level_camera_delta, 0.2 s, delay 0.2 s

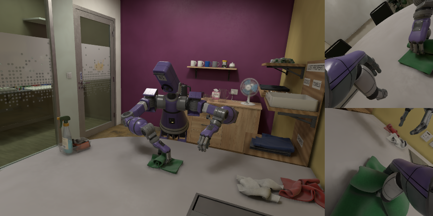R 36 597 1118, 2 100 -1, 93 -3 -36, 7, tips 13 39 122, 18 60 125, 4 61 125, -13 57 122. L 258 462 1045, -6 100 -6, 72 9 69, 46, tips 15 -16 124, 21 -78 125, 4 -77 126, -13 -78 121. Base. Camera 617, 1 22 97, 100 -4 0

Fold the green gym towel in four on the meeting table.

R500484499500500500493t508533482i502477491m501488495r500498499 L500500500500500500501t500500500i500501500m500500500r500501500 B500500500
